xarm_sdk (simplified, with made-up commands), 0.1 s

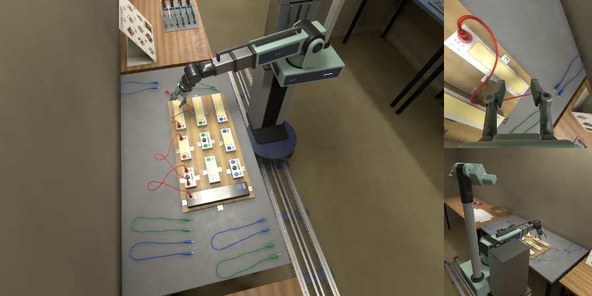R 107 -703 104, -14 -46 -88, -61 -66 44, 49. Base. Camera 1033 -663 1096, -50 12 -86, 22 98 0
arm.set_servo_cartesian([106.6, -703.3, 103.6, 153.3, -10.8, -37.5])
arm.set_gripper_position(433)
base.move(0.0, 0.0, 0.0)

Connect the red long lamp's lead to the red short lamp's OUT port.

arm.set_servo_cartesian([77.4, -710.1, 103.6, 152.8, -0.9, -28.9])
